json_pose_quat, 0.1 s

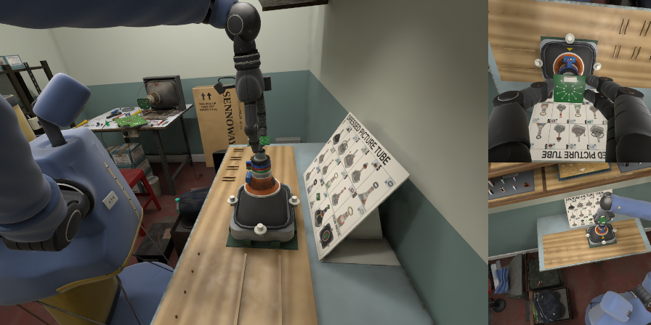R 660 -232 286, 6 0 -100, 30 95 2, 53, tips 0 -38 176, 15 37 178, -15 37 178. Base. Camera 546 -787 522, 12 87 -48, 98 -18 -8
{"arm": {"position": [0.660, -0.232, 0.286], "rotation": [0.027, 0.152, 0.988, 0.006], "gripper": 0.053, "thumb": [0.000, -0.038, 0.176], "index": [0.015, 0.037, 0.178], "middle": [-0.015, 0.037, 0.178]}, "base": [0.000, 0.000, 0.000]}

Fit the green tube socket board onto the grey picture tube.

{"arm": {"position": [0.663, -0.233, 0.278], "rotation": [-0.002, 0.152, 0.988, 0.010], "gripper": 0.038, "thumb": [0.000, -0.023, 0.173], "index": [0.015, 0.024, 0.175], "middle": [-0.015, 0.024, 0.175]}}
